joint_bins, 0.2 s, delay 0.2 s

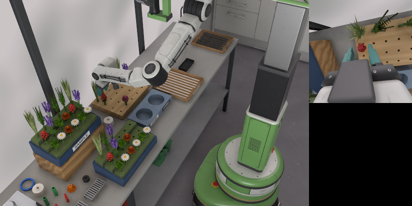R joints -88 61 101 83 -62 -57 -1, 767 287 903, 34 0 -94, 1 -100 0, 45. Torso joints 592. Base. Camera -285 1319 2192, 40 -59 -70, -85 -52 -5

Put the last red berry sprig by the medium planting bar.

130 123 128 119 129 133 133 115 128 128 128 128
